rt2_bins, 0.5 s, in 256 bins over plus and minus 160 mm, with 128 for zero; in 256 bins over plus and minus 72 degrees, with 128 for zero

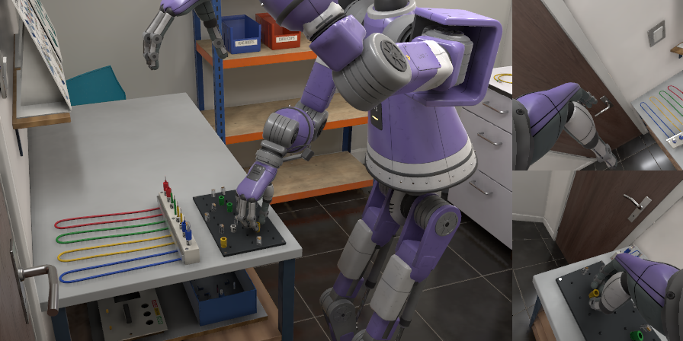R 345 10 24, 0 0 -100, 88 48 0, 15, tips 15 32 124, 24 62 125, 6 62 125, -10 40 66. L 536 209 497, 0 0 -100, -100 0 0, 96, tips 15 12 123, 21 -106 124, 4 -106 125, -13 -107 122. Base. Camera 765 1156 773, -31 -84 -45, -94 35 -1

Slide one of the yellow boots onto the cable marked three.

0 128 128 125 128 128 128 234 128 131 128 128 126 128 128 125 128 128 128 128 128 128 128 128 128 128 0 128 128 128 128 128 128 128 128 128 128 128 128 128 128 128
